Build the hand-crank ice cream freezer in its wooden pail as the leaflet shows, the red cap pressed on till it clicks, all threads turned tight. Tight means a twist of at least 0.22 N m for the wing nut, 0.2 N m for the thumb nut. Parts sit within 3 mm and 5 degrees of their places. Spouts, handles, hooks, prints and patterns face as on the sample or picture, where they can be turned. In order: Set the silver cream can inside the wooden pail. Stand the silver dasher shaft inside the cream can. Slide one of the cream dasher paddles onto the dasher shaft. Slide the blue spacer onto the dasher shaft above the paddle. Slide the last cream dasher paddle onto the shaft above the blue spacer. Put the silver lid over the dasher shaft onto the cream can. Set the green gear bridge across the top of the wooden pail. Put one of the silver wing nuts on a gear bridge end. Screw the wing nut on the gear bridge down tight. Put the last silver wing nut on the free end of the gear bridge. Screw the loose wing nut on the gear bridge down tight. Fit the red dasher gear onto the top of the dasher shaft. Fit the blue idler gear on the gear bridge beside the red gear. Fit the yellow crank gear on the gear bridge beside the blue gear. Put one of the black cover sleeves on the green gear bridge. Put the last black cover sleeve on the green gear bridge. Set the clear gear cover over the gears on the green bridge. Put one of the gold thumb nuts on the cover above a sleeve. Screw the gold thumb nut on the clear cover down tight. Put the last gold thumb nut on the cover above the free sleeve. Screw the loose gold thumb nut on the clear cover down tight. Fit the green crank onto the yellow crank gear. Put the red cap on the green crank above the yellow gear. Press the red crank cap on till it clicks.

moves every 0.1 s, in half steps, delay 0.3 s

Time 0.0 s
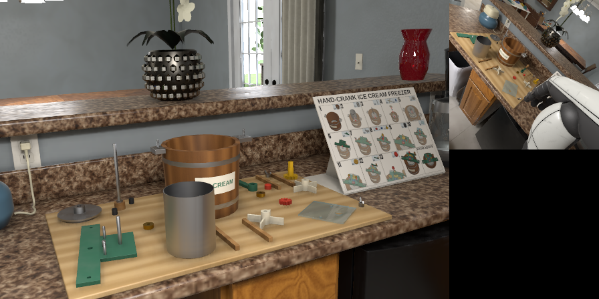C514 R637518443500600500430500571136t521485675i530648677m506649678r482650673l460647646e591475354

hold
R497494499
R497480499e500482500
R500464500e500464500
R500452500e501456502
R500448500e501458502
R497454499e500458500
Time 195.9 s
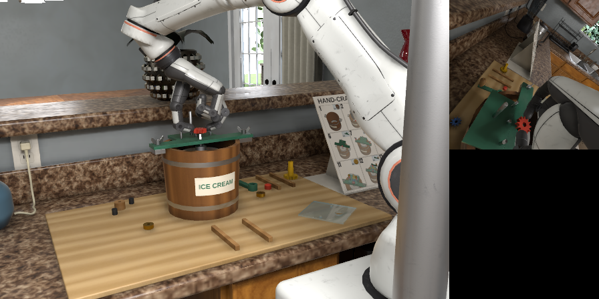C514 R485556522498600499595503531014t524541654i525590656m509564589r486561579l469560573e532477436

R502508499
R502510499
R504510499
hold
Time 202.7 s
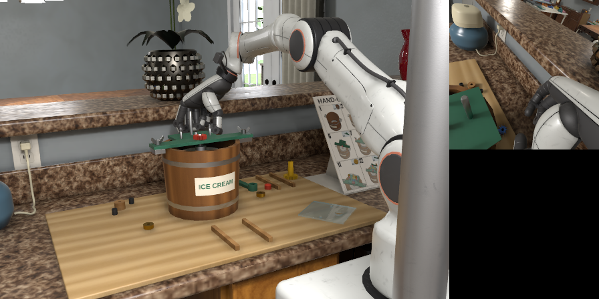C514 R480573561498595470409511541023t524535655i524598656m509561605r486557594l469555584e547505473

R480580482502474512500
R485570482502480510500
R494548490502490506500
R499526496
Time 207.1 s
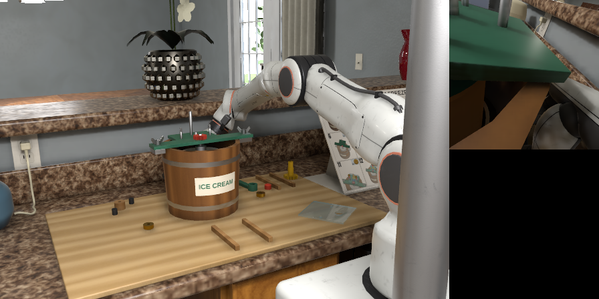C514 R473606553496596472401500513010t525543654i525587655m509561601r486557590l470556581e543520477

Rm500500496r500501496l501501497
R501502497t501507498m500500496r500501496l500501497
hold
Rm500500496r499501496l500501497
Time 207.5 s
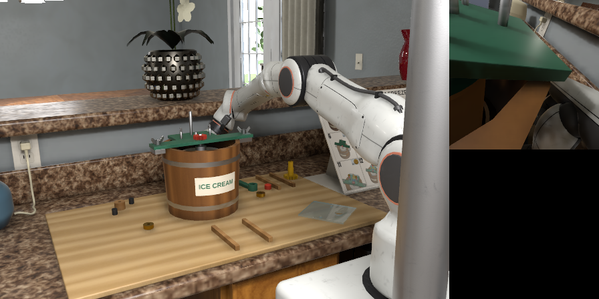C514 R473606553496596472401500513009t525543654i525587656m509562595r486558585l470558577e543520477

hold
Rm500501497r499501497l500501497
hold
Rm500502498r500502498
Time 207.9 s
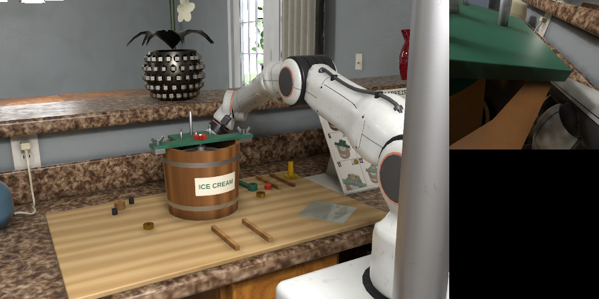C514 R473606553496596473401500513009t525544654i525587656m509562591r486559581l469559573e543520477

R501496497
R501488497
R502476499
R508452503500506500500
R515432511500514500500
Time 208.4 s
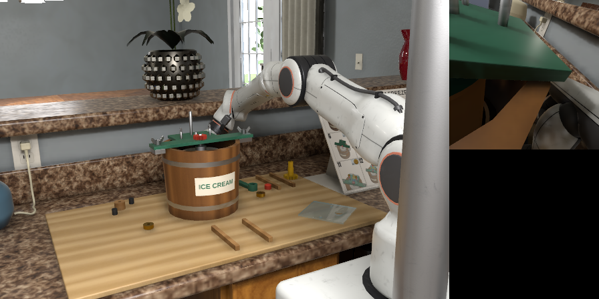C514 R473606553496596472401500513010t525544654i525587656m509564589r486560579l469559572e543519477

R524420519500524500500
R532418526499532498500
R533420526497536499500
R531424520498536501500
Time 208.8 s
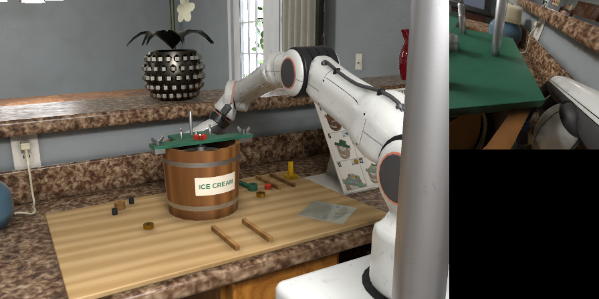C514 R474594555494596473402500520010t525543654i525586656m509564589r486560579l469559572e546510475

R529426514500536500500
R530428510502536499500
R526434501501536497500
R523440493501536497500
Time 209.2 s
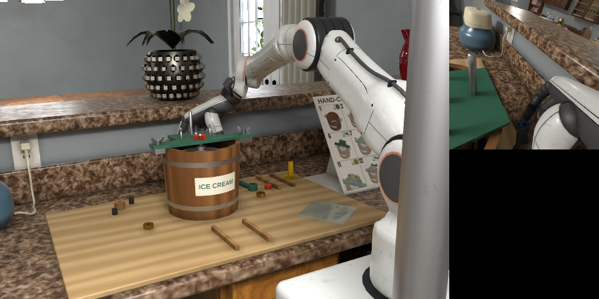C514 R482576561486596474413501549010t525543654i525586656m509564589r486560579l469559572e552496468

R518446486503536497500
R514450482503534497500
R513454478501534497500
R512458476501536497500
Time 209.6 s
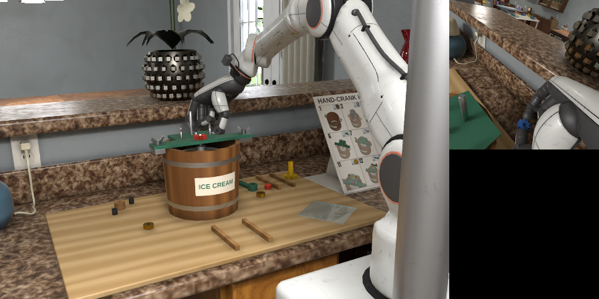C514 R486564562481596479428501569010t525543654i525586656m509564589r486560579l469559572e555482456

R510464475501536497500
R509468473501536497500
R508470471501536497500
R507474469500534496500
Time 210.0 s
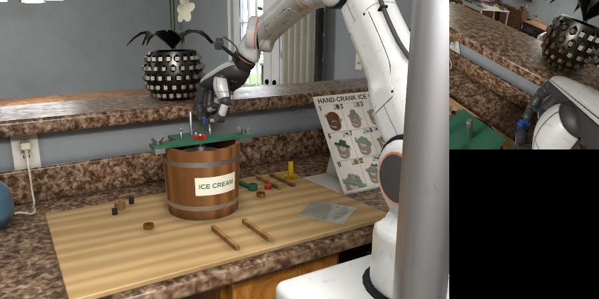C514 R489553557476596486453501588010t525543654i525586656m509564589r486560579l469559572e557471443

R506478470500534496500
R504480471500536496500
R503482469499536496500
R500484468499536498500
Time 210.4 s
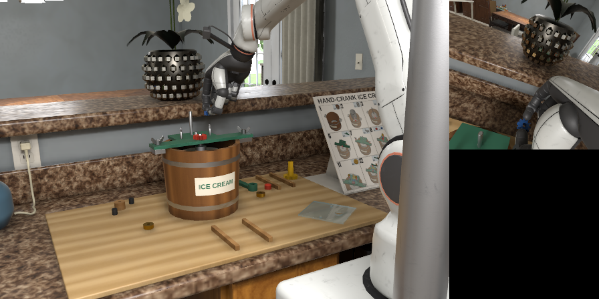C514 R490548552474596493476501597010t525543654i525586656m509564589r486560579l469559572e559465430

R501488470499536498500
R501490470499536496500
R501490470499536496500
R500492472499536496500
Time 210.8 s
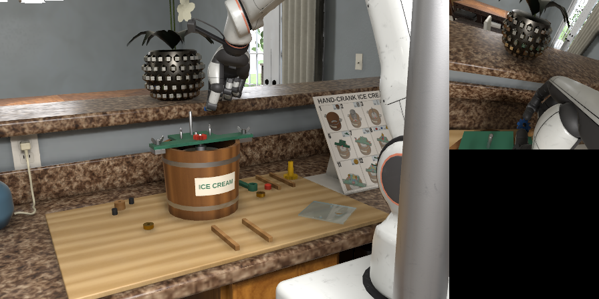C514 R490545546473596500504501600010t525543654i525586656m509564589r486560579l469559572e559462422

R499494475499536498500
R498496473499536498500
R498498473499536498500
R497498475499536498500
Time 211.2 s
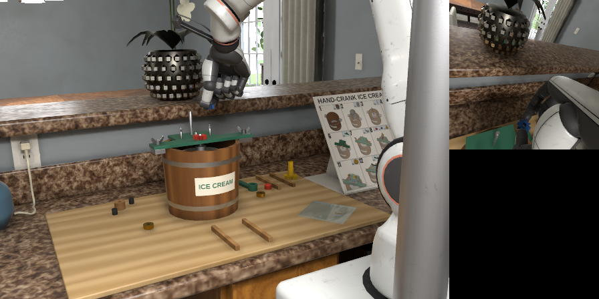C514 R490543540475596507532501595010t525543654i525586656m509564589r486560579l469559572e558461418

R496500478499536498500
R494502479499536498500
R495506481497536499500
R494508483497536499500
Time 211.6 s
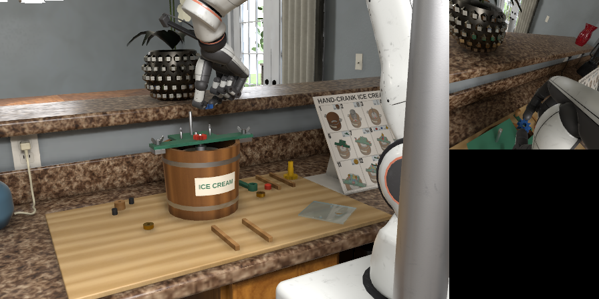C514 R489542534478596516559500581010t525543654i525586656m509564589r486560579l469559572e555462418

R492508486499538498500
R491508487499538498500
R491510488497536499500
R490510491497536499500
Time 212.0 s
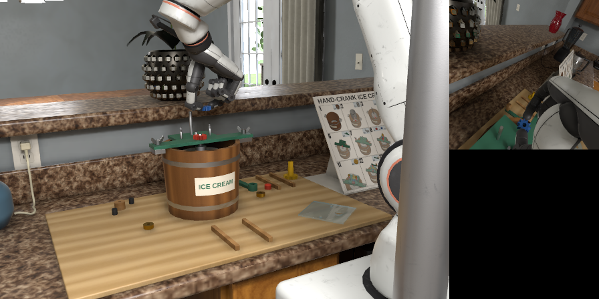C514 R488543531482596521577501564010t525543654i525586656m509564589r486560579l469559572e548464422

R490512491499536498500
R489512494500536500500
R490512495500538500500
R490512495500538500500
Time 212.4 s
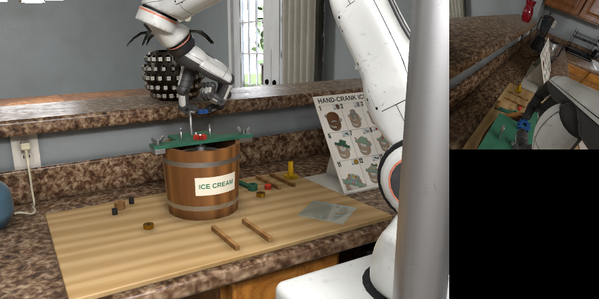C514 R486545530489596525592500540010t525543654i525586656m509564589r486560579l469559572e539470428

R488518496500536500500
R490520495498534501500
R492524497498524501500
R497526499500512500500
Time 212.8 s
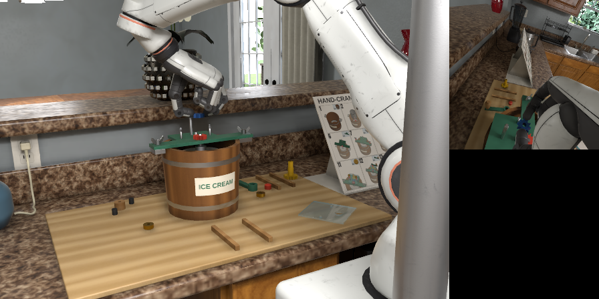C514 R483548529496596528599500512010t525543654i525586656m509564589r486560579l469559572e530478435

R502516499
hold
R504498499498500501500
hold
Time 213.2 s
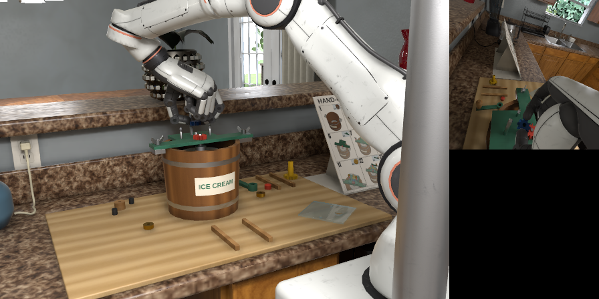C514 R482553529501596528600500497010t525543654i525586656m509564589r486560579l469559572e526483439

hold
hold
R504502499501498502500
R504508499
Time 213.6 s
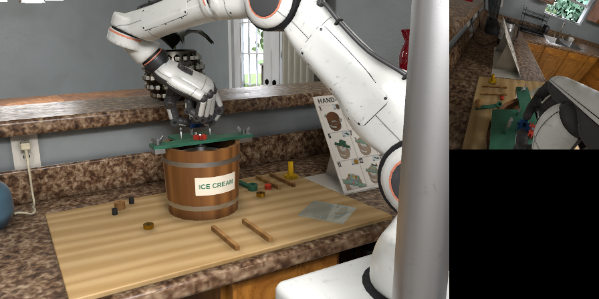C514 R482553529501596528600500497010t525543654i525586656m509564589r486560579l469559572e526483439

R504510499501500502500
R502510499501500504500
R504508499
R504506499
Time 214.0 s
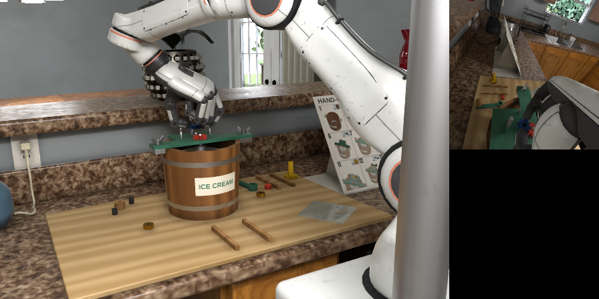C514 R482555529500596528600501498010t525543654i525586656m509564589r486560579l469559572e526482438

R504508499
R502510499
R502510499
R504510499
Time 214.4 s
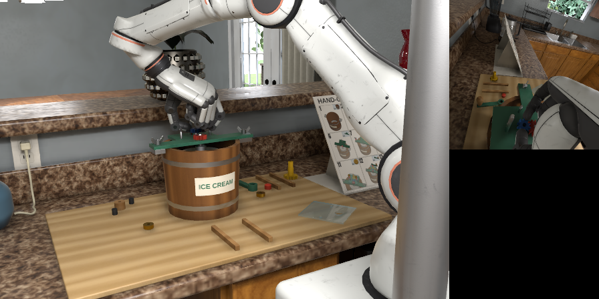C514 R482557529499596528600502498010t525543654i525586656m509564589r486560579l469559572e527482438

R504508499t501505499i501494498r499501500
R502504499
R504498499t501506498i501494497
Rt501507498i501493497
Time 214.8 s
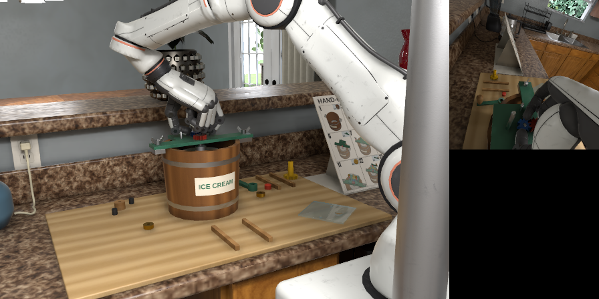C514 R482560529498596528600502498010t525544654i525586656m509564589r486560579l469559572e527482438

hold
hold
hold
hold
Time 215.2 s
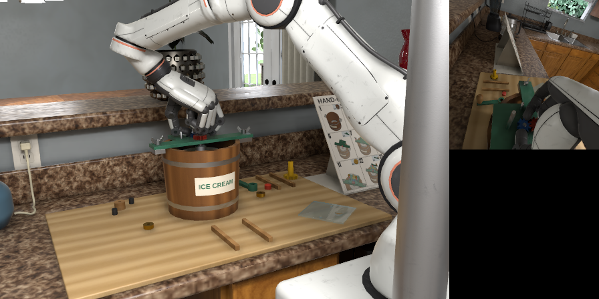C514 R482560529498596528600502498010t525543654i525586656m509564589r485561579l469559572e527482438

R502498499t500506498i501494498
Rt500502499i500498499
Rt500499500i500501500
hold
Rt500498500i500501500
Rt500497500i500502500
Rt500495501i500505500m500500501r500500501l500500501
Rt499496500i499507500m500499507r500499502l500499502
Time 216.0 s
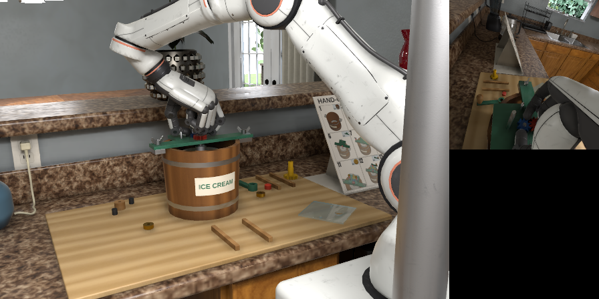C514 R482560529498596528600502498012t525542655i525588656m509564589r485561579l469559572e526482438

Rt499499500i499507500m500497510r500497509l501497507
Ri499505500m500498511r500498506l501498505
Rm500500508l501498507
Ri499502501m500501506r500498505l501499506
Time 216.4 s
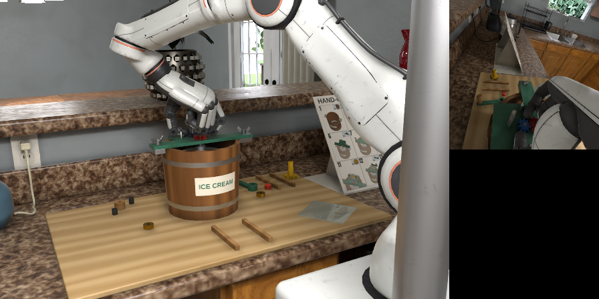C514 R482560529498596528600502498019t525538655i524594656m509562595r486559583l469558575e526482438

R504498499t500501500i499503501m500500504r500499507l501499506
Rt500503499i500499500m500500501r500500505l501500502
R504498499t500504499i500497499m500500496r500501498l501501497
Rm500500495r500500496
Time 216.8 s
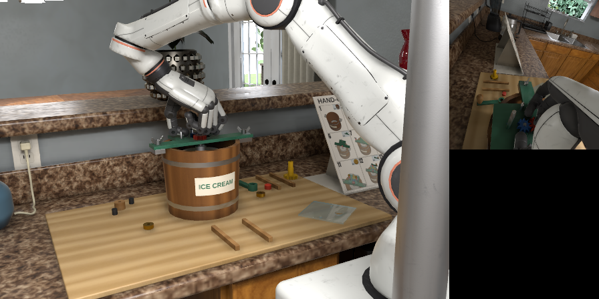C514 R482560529499596528600502498020t524538655i524597656m509562604r486557590l469556583e526482438

Rm500500495r500500496l501500496
Rt500502500i500498500m500500496r500500496l501501497
Rt500502500m500500496r500501496l501501497
Rt499496501i500501501m500500507r500499504l500499502
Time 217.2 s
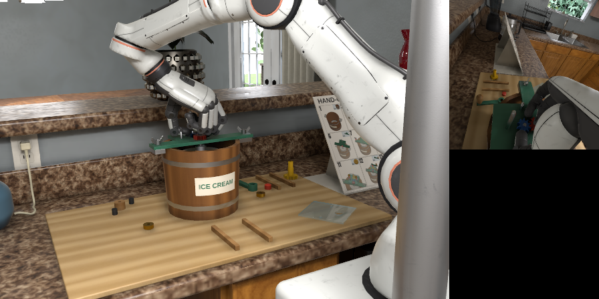C514 R482560529499596528600502498015t525542654i524594655m509562600r486557589l470556581e526482438

R504496499t499495501l500499503
Rt499495501
R504498499r500500503l500500503
Rt500498500r500501502
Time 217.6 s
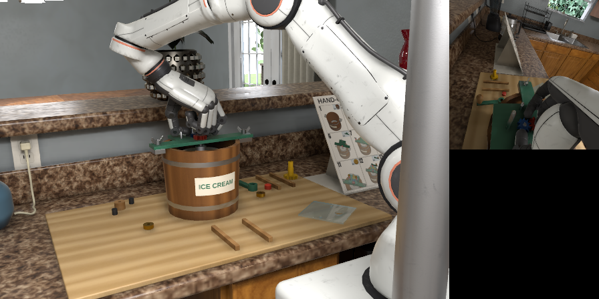C514 R482560529499596528600502498015t524541654i524594656m509561601r486557589l470556580e527482438

Rr500501502
R504494499l501500501
R504488499t500501499
R504476499t500502499
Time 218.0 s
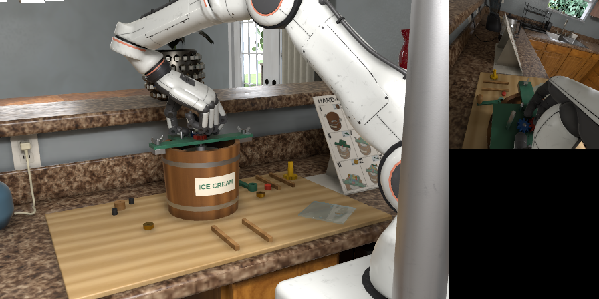C514 R482559529498596528600502498020t524537655i524595656m509562605r486557593l469556583e527482438

R504460499t500502500
R502448499t500502500
R504444499
R504452499
